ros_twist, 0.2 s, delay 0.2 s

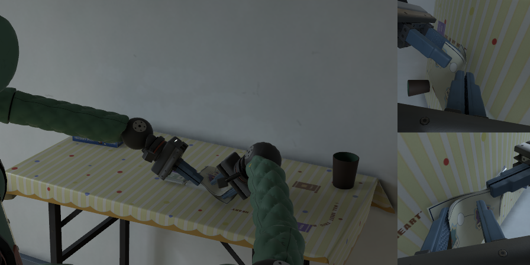R 698 534 57, -25 71 -66, -52 48 71, 37. L 649 588 63, 66 -56 -50, -38 32 -87, 2. Camera 154 -951 839, 29 88 -37, 95 -30 1

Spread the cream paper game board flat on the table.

right_twist: {linear: {x: 0.019, y: 0.008, z: -0.042}, angular: {x: -0.34, y: 0.43, z: 0.01}}
right_gripper: {position: 0.037}
left_twist: {linear: {x: 0.020, y: 0.001, z: -0.045}, angular: {x: 0.14, y: 0.16, z: -0.08}}
left_gripper: {position: 0.000}
